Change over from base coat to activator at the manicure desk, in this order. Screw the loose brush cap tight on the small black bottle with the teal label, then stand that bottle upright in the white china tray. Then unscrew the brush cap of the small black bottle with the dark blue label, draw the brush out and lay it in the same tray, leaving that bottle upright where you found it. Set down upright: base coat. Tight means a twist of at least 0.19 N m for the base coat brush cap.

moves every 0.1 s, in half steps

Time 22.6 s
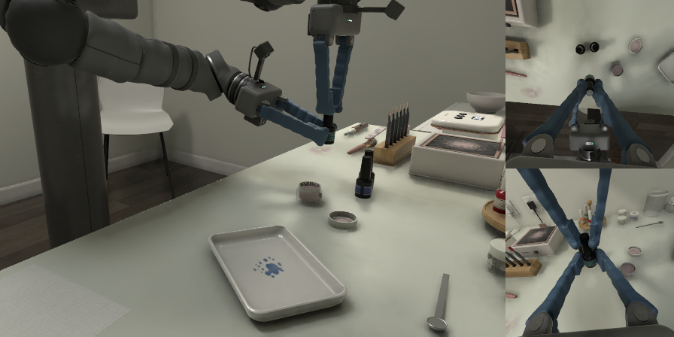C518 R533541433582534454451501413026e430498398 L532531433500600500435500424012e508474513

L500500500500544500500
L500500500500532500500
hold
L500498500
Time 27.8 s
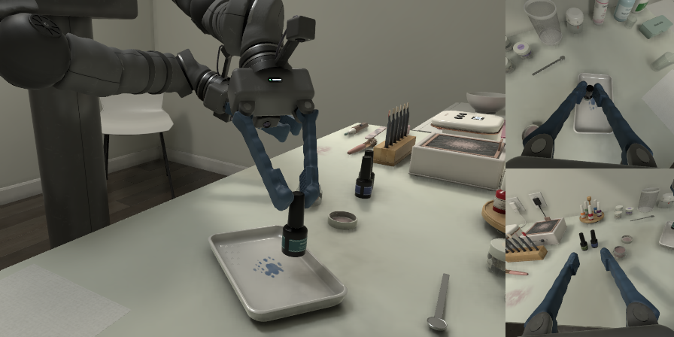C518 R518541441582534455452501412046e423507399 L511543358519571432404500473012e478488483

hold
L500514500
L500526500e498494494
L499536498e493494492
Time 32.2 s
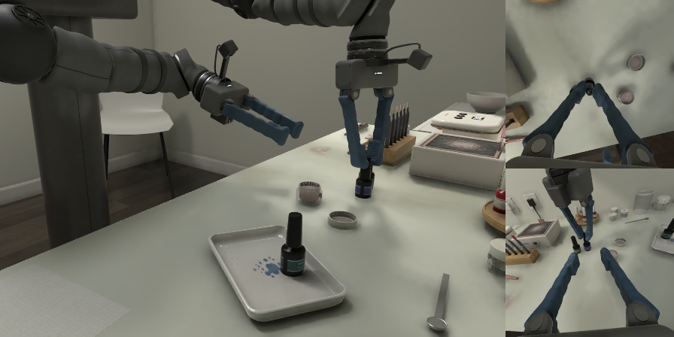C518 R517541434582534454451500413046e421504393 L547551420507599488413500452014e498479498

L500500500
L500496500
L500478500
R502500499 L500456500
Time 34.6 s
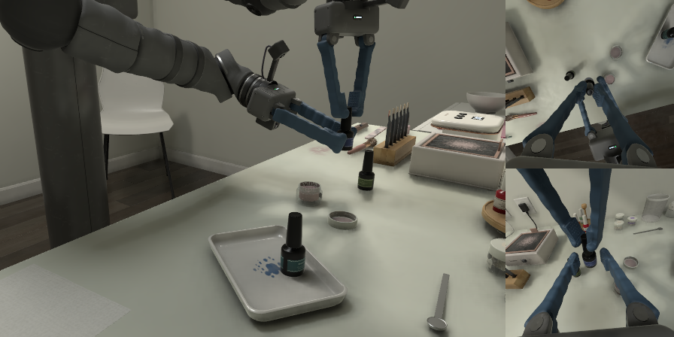C518 R538541422582534454451500413035e431493393 L538530422507599488413500452014e504476507

R500500500500500500465
hold
hold
L500500500500500500512
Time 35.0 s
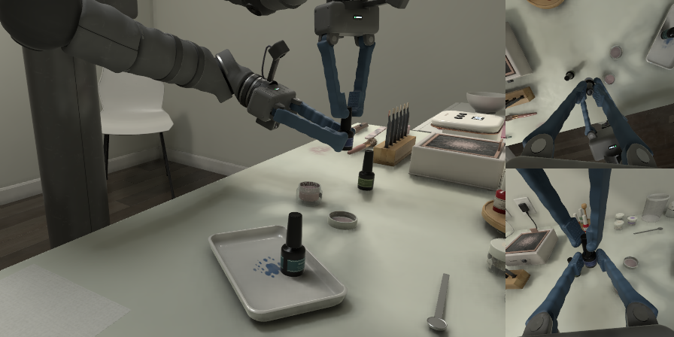C518 R538541422582534454451500413026e431493393 L538530422507599488413500452014e504476507

hold
L500500500501504502500
L500500500508524503500
L499500498514548507500
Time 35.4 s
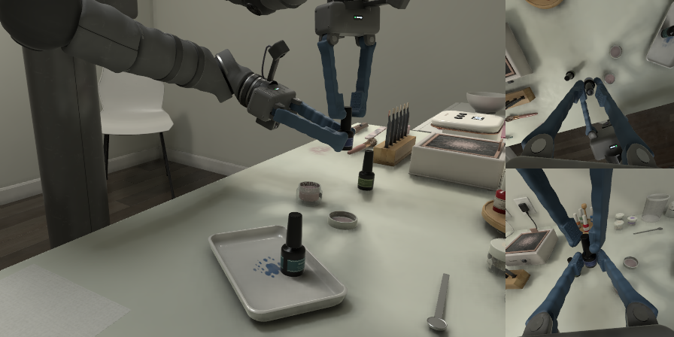C518 R538541422582534454451500413026e431493393 L538530422506599489411500455026e504476507

L499500498519566507500
L499500498521570506474
L500498500515550502500
L498500501508528501500
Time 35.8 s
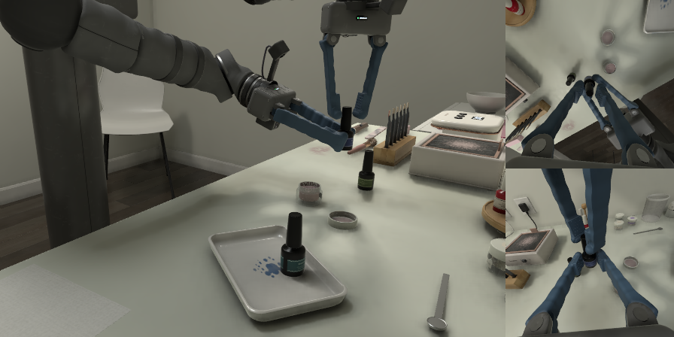C518 R538541422582534454451500413026e431493393 L537530422500600499401500489026e500471497

hold
hold
hold
L500500500500496500500
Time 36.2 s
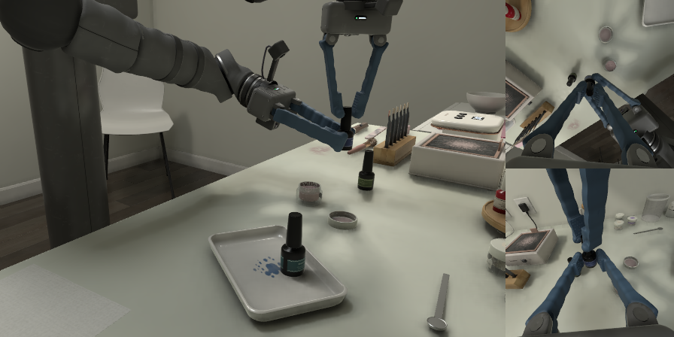C518 R538541422582534454451500413026e431493393 L537530422500600500400500494013e500470496

L500500500500476500500
L500500500500450500500
L500500500500416500500
L500500500501390502500
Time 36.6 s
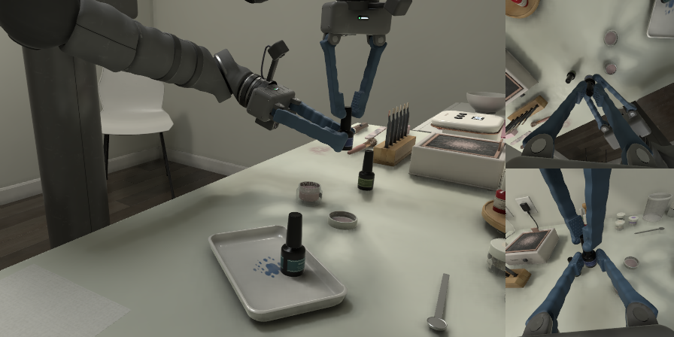C518 R538541422583535456453500412026e430493392 L537530422500600499404500472013e500470497

R500500500499504498500 L500500500501372502500
L500500500501366502500
R500500500 L500500500503366500500
L499500498501368502500e502490499
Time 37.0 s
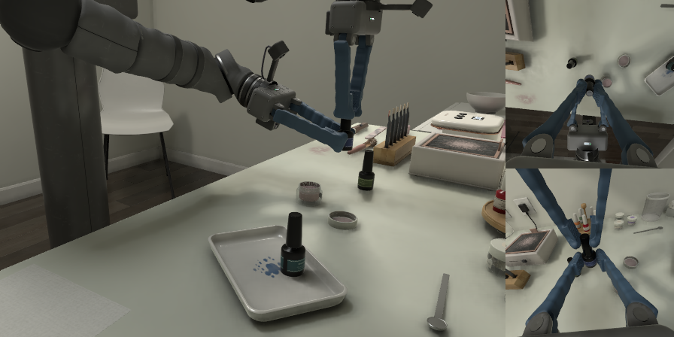C518 R538541422582535454451501413026e431493393 L538530422500600499449499414013e500470497

L499500498501368502500e503488497
L497500500501368502500
L497498500501368502500
L497498500501368502500
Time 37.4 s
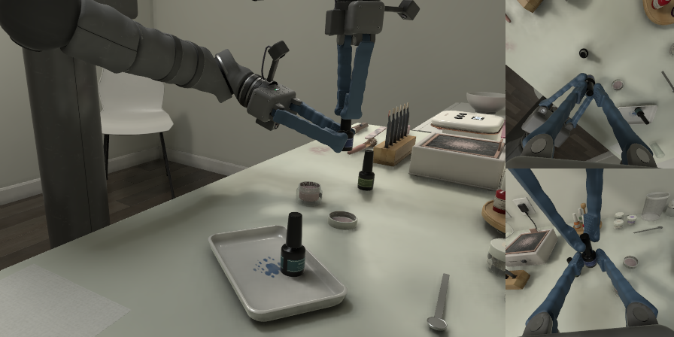C518 R538541421582535454451501413026e430493393 L538530422500600499522499402013e501469498

L499498498501366502500
L499498498501366502500
L499498498501366502500
L499500498501368502500
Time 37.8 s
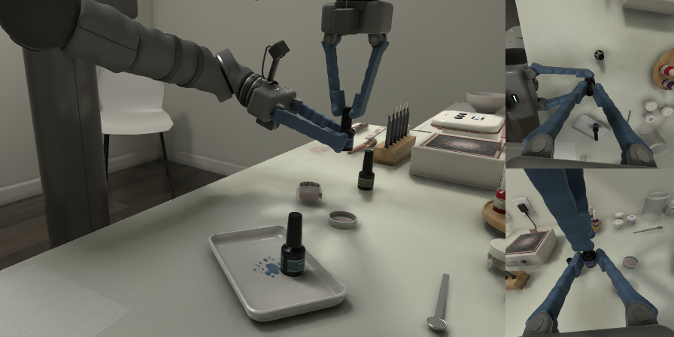C518 R538541421582535454451501413026e430493393 L538530422501600499584499446013e502468498

L499500498501368502500e500486494
L499500498501368502500e502484496
L499498498501368502500
L499498498500368503500
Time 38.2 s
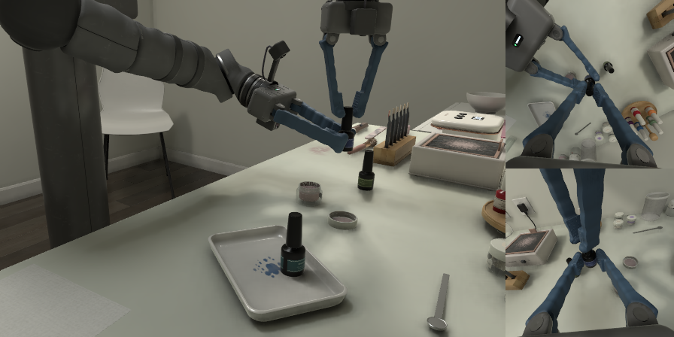C518 R538541421582535454451501413026e431493393 L538530422501600500598499519013e502467498

L499498498500366503500
L499498498498366501500
L500500497500366500500
L502500499500368500500
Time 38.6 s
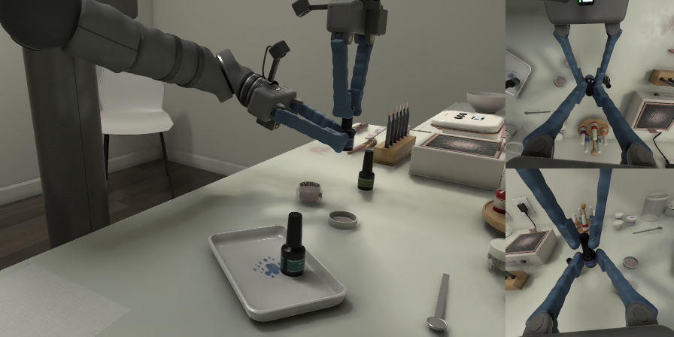C518 R539541421582535454451500413026e431493393 L537530422501600500557500582013e503466498

L502500499500368500500
L500500500500368500500
L500498500498366501500
L502498499498366501500e504484502
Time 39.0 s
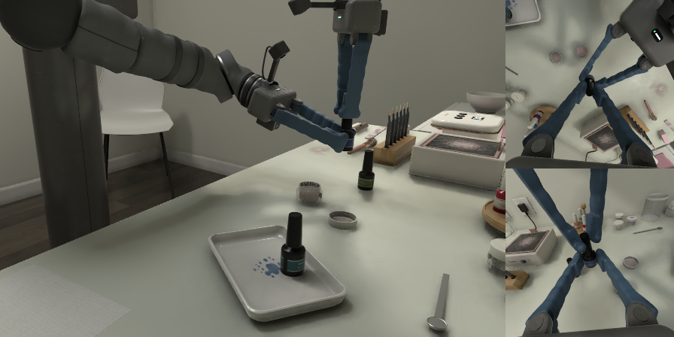C518 R538541421582535454451500413026e431493393 L537530422500600500485500599013e503464498

L503500500500368500500
L502500499500374500500
L503500500500410500500
hold
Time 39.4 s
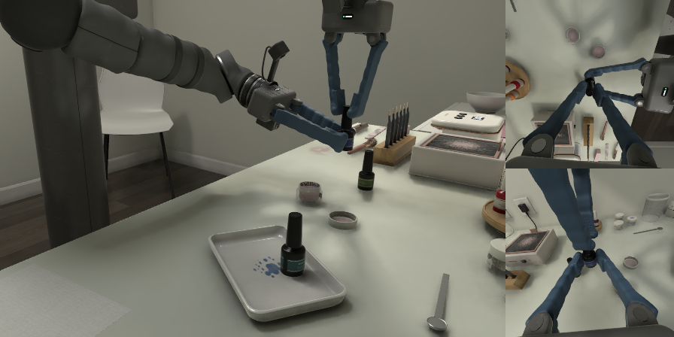C518 R538541421582534454451500413026e431493393 L537530422500600500424500565013e503462498

L501500502500482500500
hold
L500500500
hold
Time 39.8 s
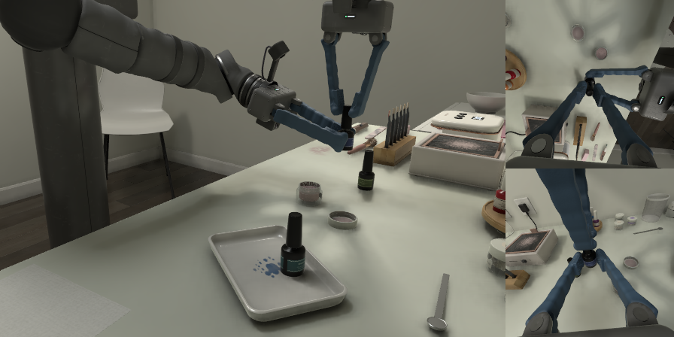C518 R538541422582534454451500413026e431493393 L537530422500600500419500559013e503462498

L502500499499502498512
hold
L500500500499524498500
L500500500502562499500
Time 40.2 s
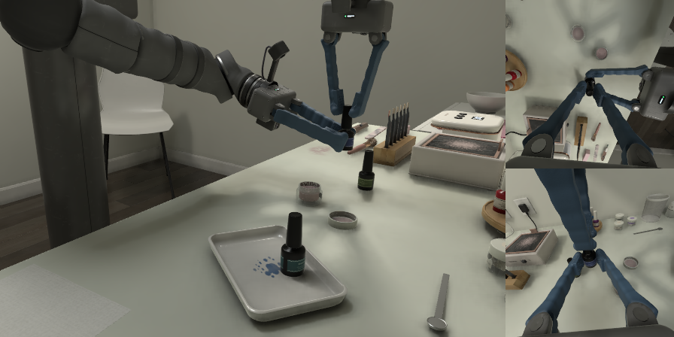C518 R538541422582534454451500413026e431493393 L537530422500600500421500561022e504462498

L500500500502598499500
L500500500500618500500
L500502500500626500500
L500502500500628500500
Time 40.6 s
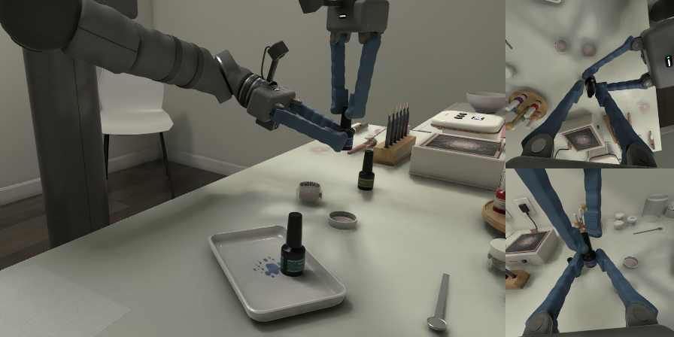C518 R538541422582534454451500413026e431493393 L537530422500600500470500595026e503464498

L500500500500628500500
L499500498500628500500
L500500500500628500500
L500500500500628500500
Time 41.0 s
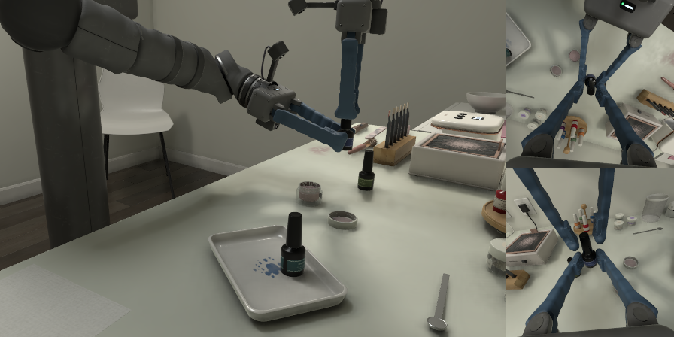C518 R538541422582534454451500413026e431493393 L537530422500600499543501590026e502466498

L500500500500628500500e499502498
L500500500500628500500
L500500500500628500500
L500500500500628500500
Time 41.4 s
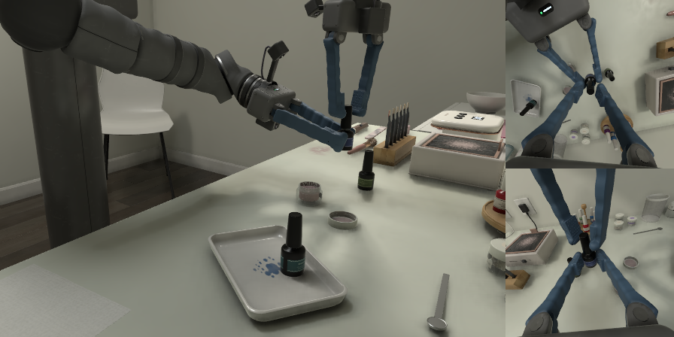C518 R538541422582534454451500413026e431493393 L537530422499600499593501538026e502466498

L500500500500628500500
L500500500500628500500
L500500500500606500500
L500500500499566498500
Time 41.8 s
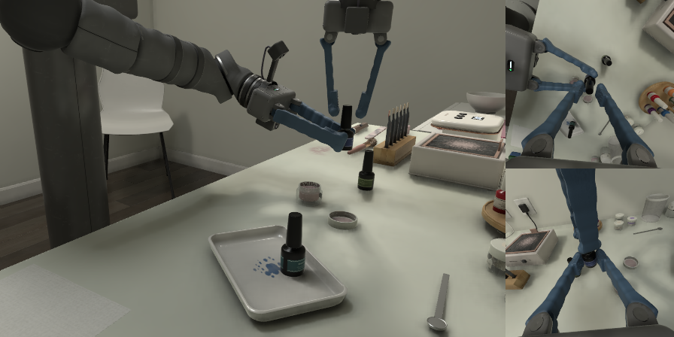C518 R538541422582534454451500413026e431493393 L537530422499600500595501468026e501467497

L500500500499530498500
hold
L500500500500502500474
hold
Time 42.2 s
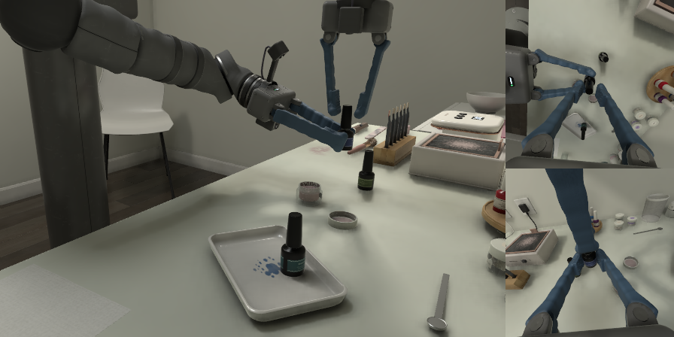C518 R538541422582534454451500413026e431493393 L537530422500600499590500455026e501468497

hold
L500500500
hold
hold
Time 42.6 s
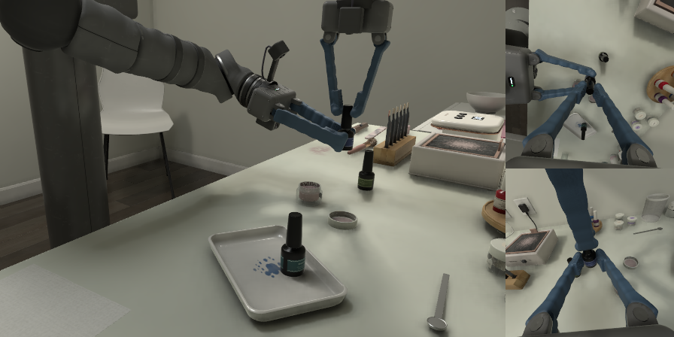C518 R538541422582534454451500413026e431493393 L537530422499600500590500455014e501468497

hold
hold
L500500500500478500500
L500500500500438500500
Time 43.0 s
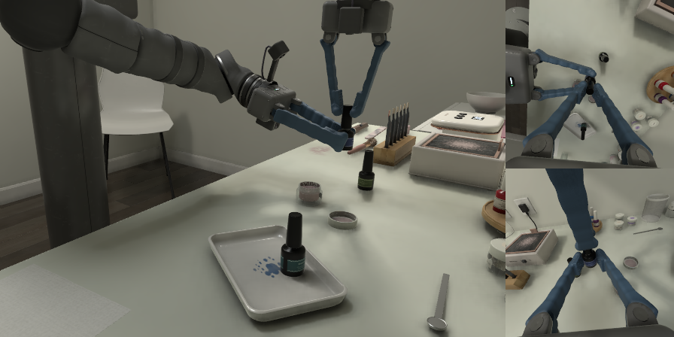C518 R538541422582534454451500413026e431493393 L537530422499600500591500458012e501468497

L500500500500402500500
L500498500500382500500e504488502
L500498500500374500500
L500498500500372500500
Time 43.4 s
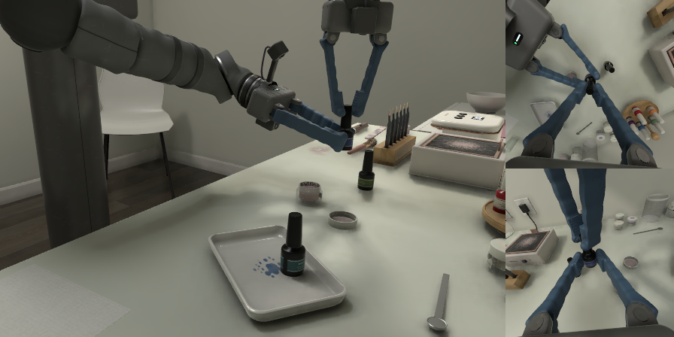C518 R538541422582534454451500413026e430493393 L537530422500600499599500517012e502467498

L500498500500372500500
L500500500500372500500
L499500498500372500500
L499500498501372502500
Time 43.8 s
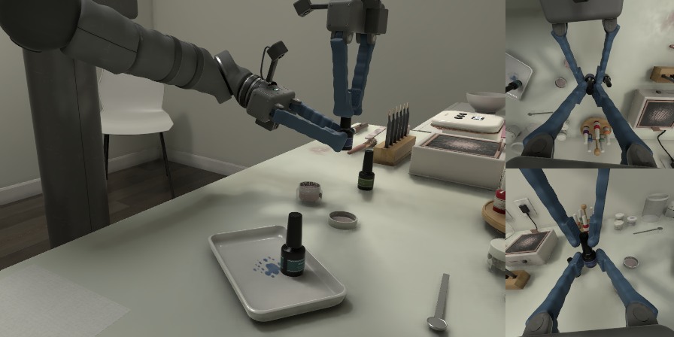C518 R538541422582534454451501413026e430493393 L538530422500600499561501579012e503466498

L499498498501372502500
L499498498500372500500
L499498498500372500500e504484502
L499498498500372500500
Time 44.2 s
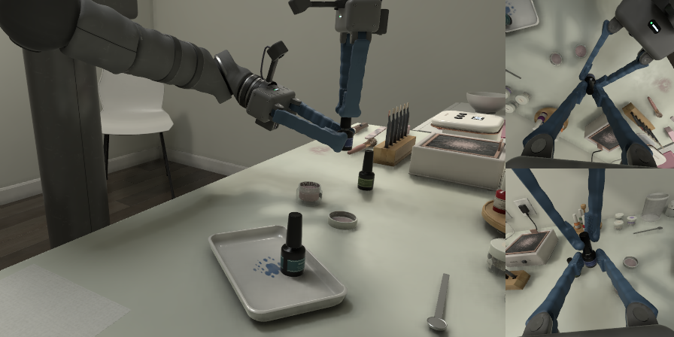C518 R538541421582534454451501413026e430493393 L538530422500600499491501600012e503464499

L499498498500372500500
L499498498500372500500
L499498498500394500500
L499498498500434500500
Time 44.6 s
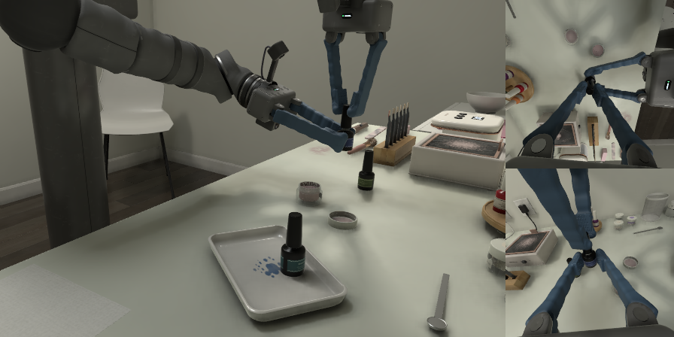C518 R538541421582534454451501413026e430493393 L538529422501600499428501569012e504462499

L499498498501470502500
hold
hold
hold
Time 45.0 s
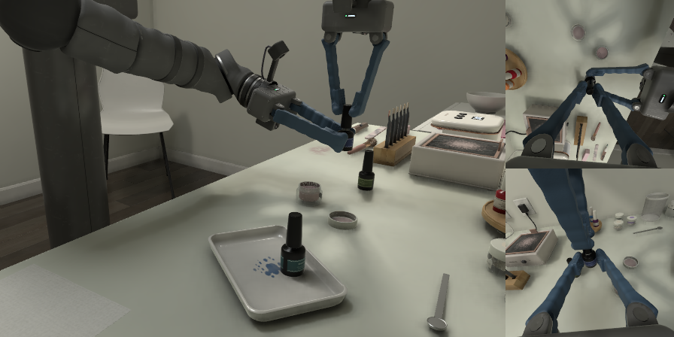C518 R538541421582535454451501413026e430493393 L538529422500600500419500559012e504462499

L497498497500502500514
L497500497502508499500
L497500497503544497500
L499500498505588496500
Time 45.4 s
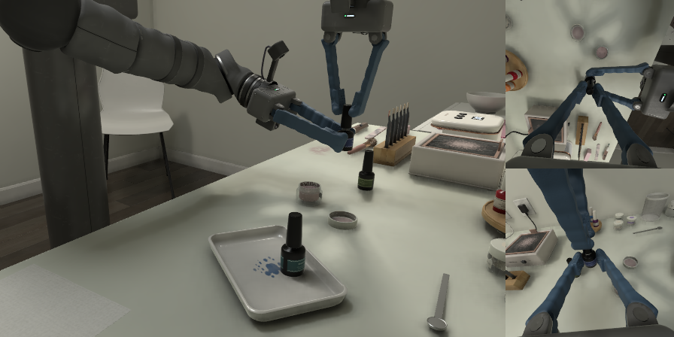C518 R538541421582534454451501413026e430493393 L538529422501600500423501564012e504462498

L499498498506620495500
L500500500505632493500
L500500500503636492500
L501502502501636492500
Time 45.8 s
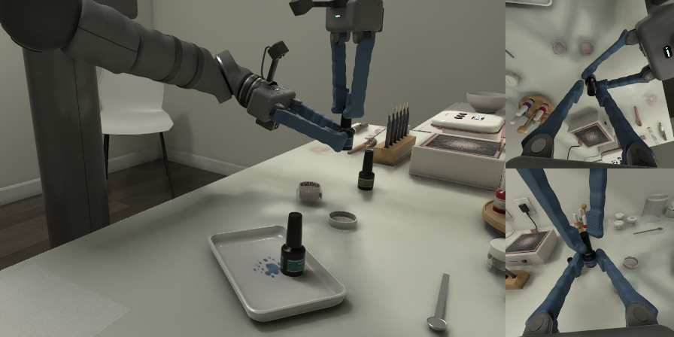C518 R538541422582534454451500413026e431493393 L537529422505600500484500599026e504464499

L500500500499636493500
L503500500499634493500e515516535
L500500500496634493500
L500500500495636494500
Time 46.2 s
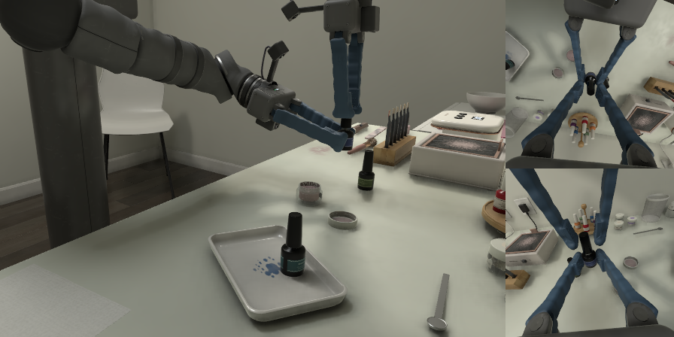C518 R538541422582534454451500413026e431493393 L538529422508600494558500581026e506467505

L500500500493636495500
L500500500493628495474
L499500498495592497500
hold
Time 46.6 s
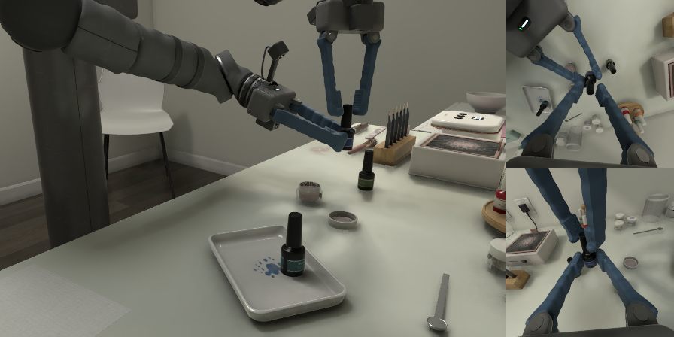C518 R538541422582534454451500413026e431493393 L537529422503599486597500523026e507471509

L500502500500518500500
hold
hold
R500500500500500500520
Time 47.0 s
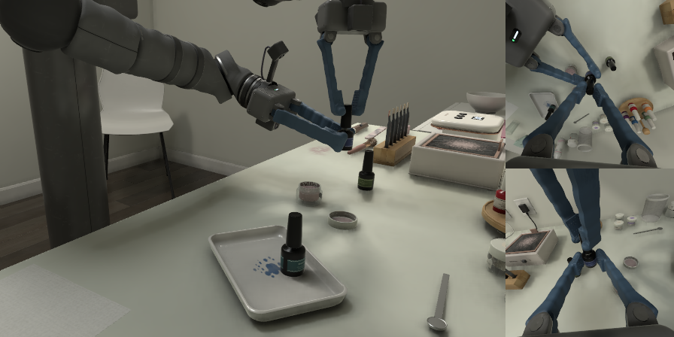C518 R538541422582534454451500413026e431493393 L537529422502599486599500515013e507471509

hold
hold
R500500500
hold
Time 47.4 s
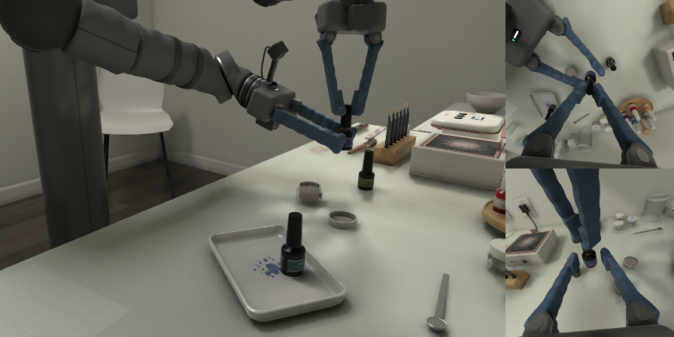C518 R538541422582534454451500413046e431493393 L537529422502599486599500515012e507471509

hold
R497500503
R481500511
R458498518498498501500
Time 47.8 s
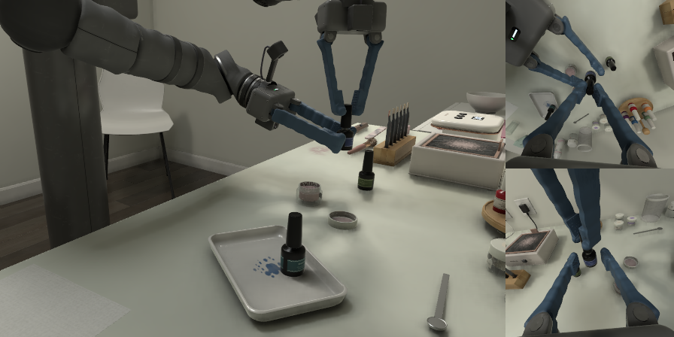C518 R538541422582534454451500413046e430494393 L537529422502599486599500515012e507471509

R433490508e464514471
R414480487e450506448 L503498500
R408468450500500503500e434490425 L517500498
R410458422e423474408 L536502495
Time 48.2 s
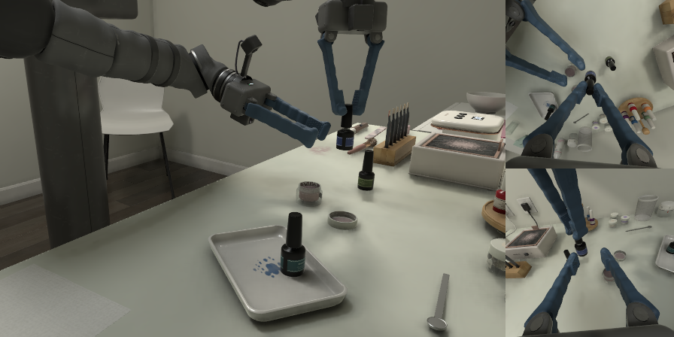C518 R525538421582535455452499412046e423495386 L538529422502599486599500515012e507471508

R415452399501502504500e415458399 L550518491
R415452391e408448400 L553536491
R415454388503502503500e402442405 L539562493
R415456388e394436412 L521580497
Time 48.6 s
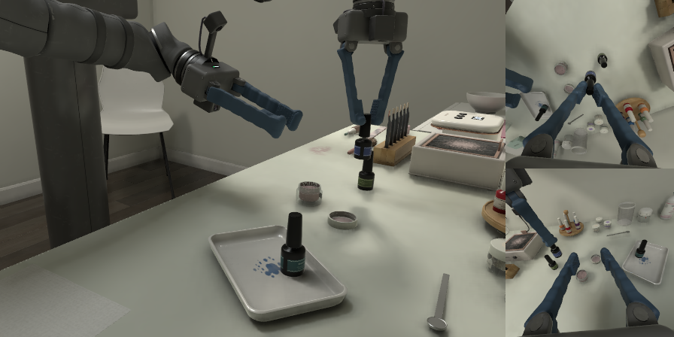C518 R511530404581537455452499412046e408487369 L546534420501599486599501515012e504470502

R414460389503500503500e388432420 L507580499
R414462389e382430428 L503570500
R414464389501500504500e375428439 L502552499
R414468389e372428450 L500540500
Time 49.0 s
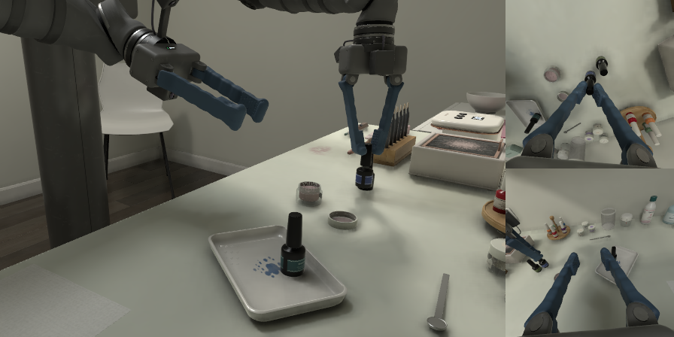C518 R496524386581538456452500412046e388476356 L547546420502599486599500515012e500474499

R413472388501500504500e365428461 L500526500
R413476388e363432474
R417480392503500503500e368438485
R423486403503500503500e380446496
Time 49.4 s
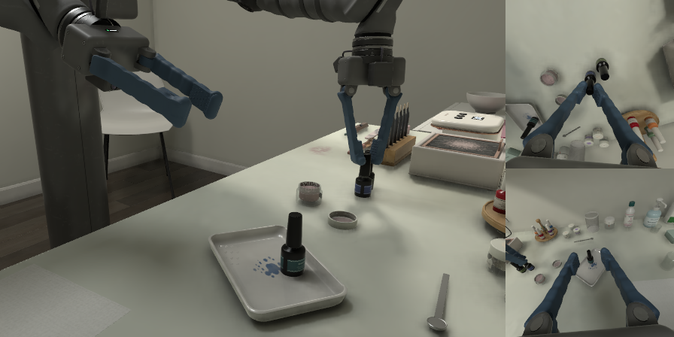C518 R482519367580540456452499412046e365464351 L547550420502599486599500515012e499475498

R440490422
R456494443
R475496466
R488498484
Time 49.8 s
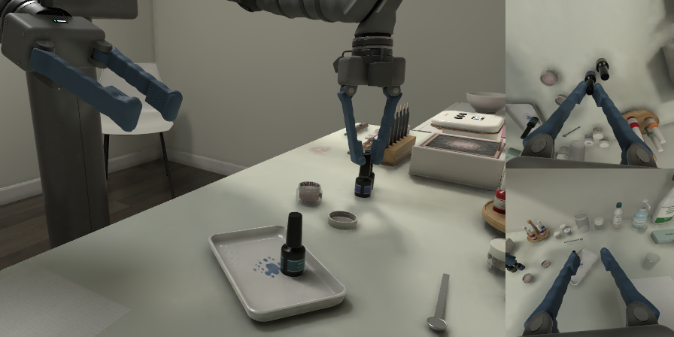C518 R473518356580542456452500412046e351458352 L547550420502599486599500515012e499475498

hold
hold
hold
L500502500
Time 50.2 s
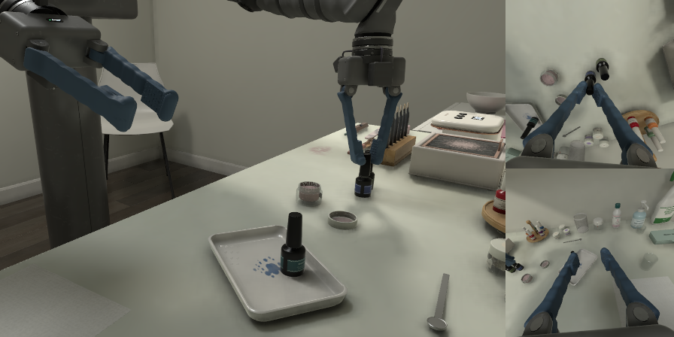C518 R473518355580541456452500412046e351458352 L547550420502599486599500515012e499475498

L500508500
L500514500
L500518500
L500520500500492500500
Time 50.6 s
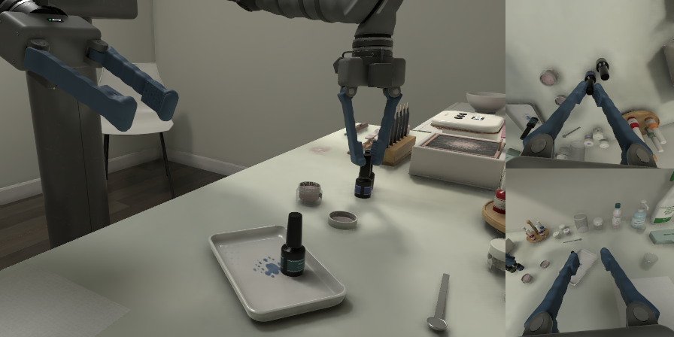C518 R473518355580541456452500412046e351458352 L547550420502599486599500515012e499474497

L498520501500476500500
L498518501499462498500
L498518501499454498500
L498518501500452500500
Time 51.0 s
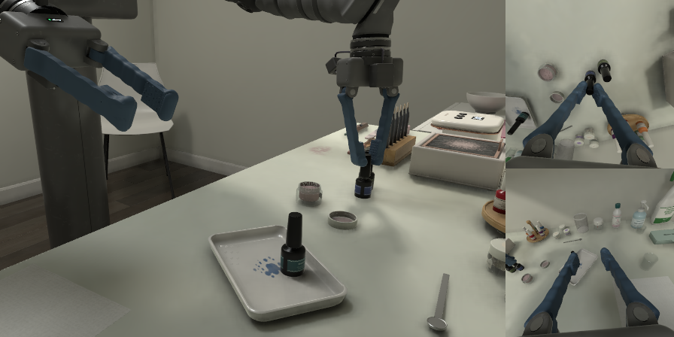C518 R473518356580541456452500412046e351458352 L547550420505599487595500531012e499475498

L498518501500450500500
L498518501500450500500
L498518501500450500500
L498520501500450500500
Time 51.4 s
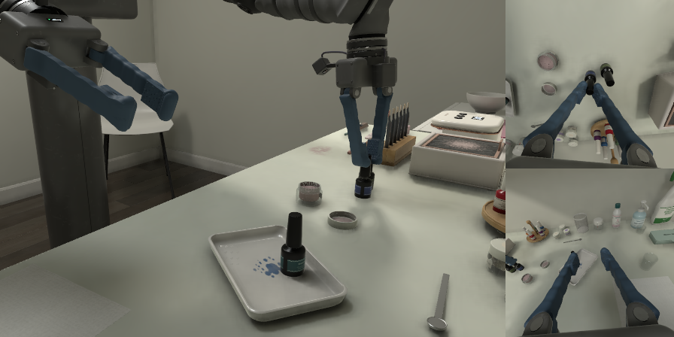C518 R473518356580541456452500412046e351458352 L547550420508599488582500557012e499476498

L497518503500450500500
L497518503500450500500
L497520503500450500500
L496520501500450500500
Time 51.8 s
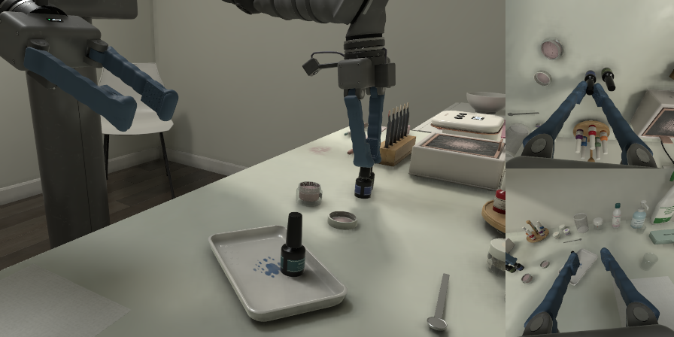C518 R473518355580541456452500412046e351458352 L548550420511599491563500577012e499476498

L496520501500450500500
L496518501498450501500
L496518501498450501500
L496520501498450501500
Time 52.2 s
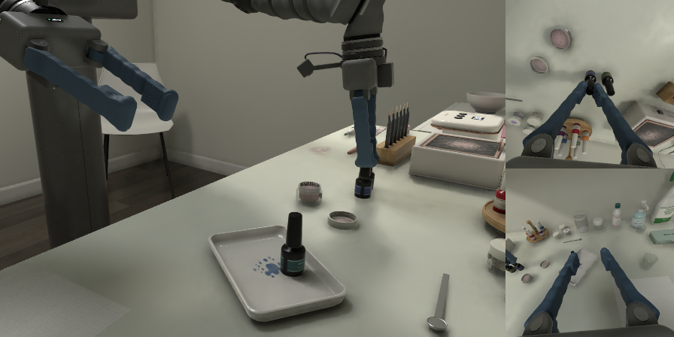C518 R473518356580541456452500412046e351458352 L548550420514599494539500592012e497476496

L496518501500450500500
L496518501501450502500
L497520500500448503500
L497518500498448501500
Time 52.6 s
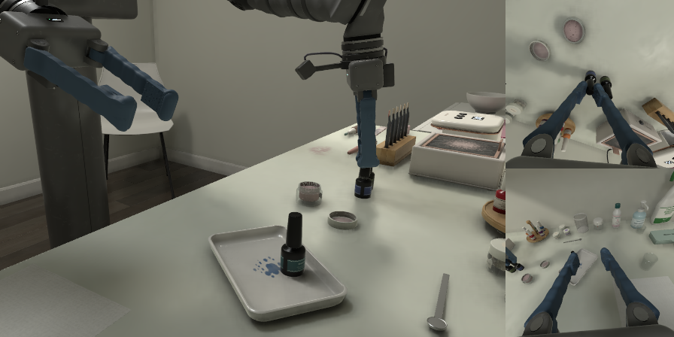C518 R473518356580541456452499412046e351458352 L548550420515599499511500599012e495474491

L496518501500450500500
L494518500500458500500
hold
hold
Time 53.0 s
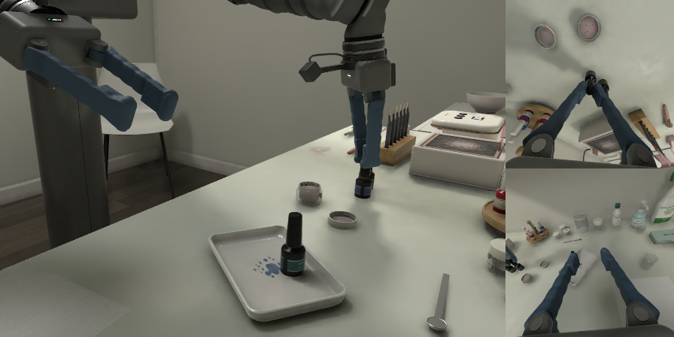C518 R473518355580541456452500412046e351458352 L548550420515599502487500599012e492472487

hold
hold
hold
L497500503
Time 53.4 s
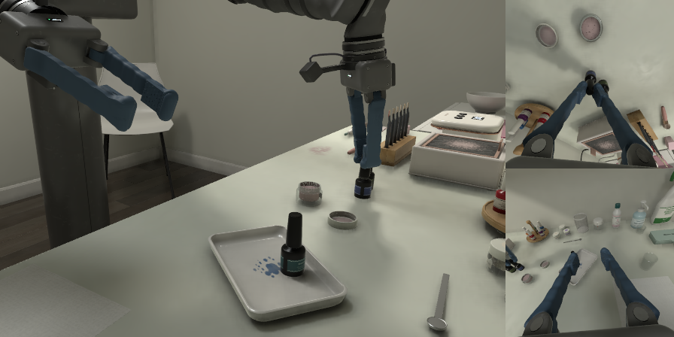C518 R473518356580541456452500412046e351458352 L548550420515599502486500599012e491472486

L496482501
L497458503500500503500
L498438501
R499500498 L500436500
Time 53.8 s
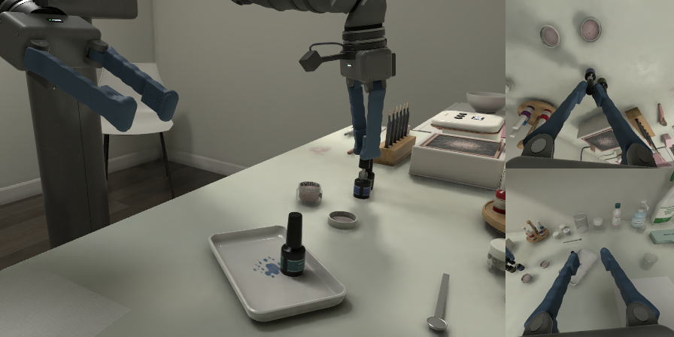C518 R473518355580541456452500412046e351458352 L547545420514599502486500599012e494472490

L501446502
L500466500
hold
L500496500
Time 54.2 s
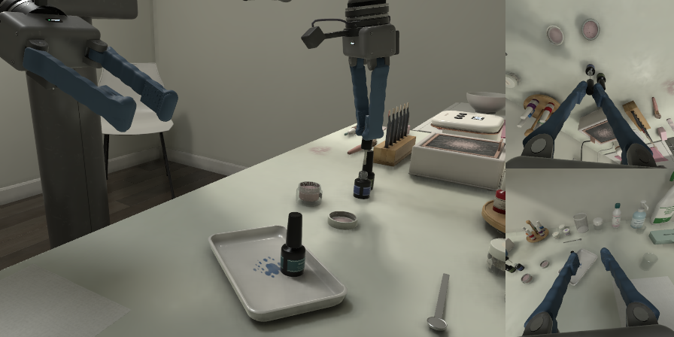C518 R472518355580541456452500412046e351458352 L547538420514599502486500599012e496469491

L500498500498500501500
hold
R501500502
hold
